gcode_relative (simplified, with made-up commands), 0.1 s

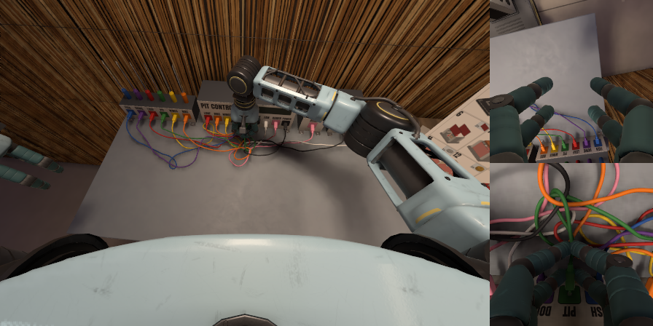R 494 0 38, 3 -1 -100, 7 100 -1, 0, tips 18 -5 130, 19 4 130, -19 9 130, -19 -12 131. L 260 419 213, 0 0 -100, 30 95 0, 40, tips 19 28 131, 19 -28 131, -19 -29 131, -19 28 131. Base. Head 0 63. Camera 114 2 543, 45 0 -89, 0 -100 0

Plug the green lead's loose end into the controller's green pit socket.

T1 G91 G1 X2.1 Y0.2 Z-0.1
T2 G91 G1 X0.0 Y0.0 Z0.0 A0.0 B0.0 C0.0 S39.9
